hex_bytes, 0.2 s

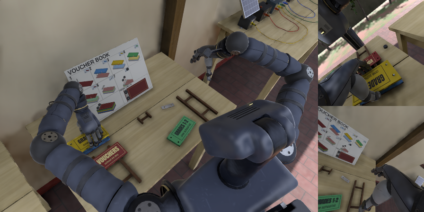R 236 616 712, 0 100 0, -47 0 88, 96, tips 15 -12 123, 21 106 124, 4 106 125, -13 107 122, -28 104 102. L -223 872 503, -5 100 -8, -66 3 75, 67, tips 15 -5 124, 21 -87 126, 4 -87 125, -13 -87 122, -27 -82 109. Base. Camera 928, 8 77 63, 100 -10 0

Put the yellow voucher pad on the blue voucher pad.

8008008008008008000008008008008008008008008008008008008008008008007FF7FD8127AD81A81676C800800800800800800800800800800800800800800800800800800
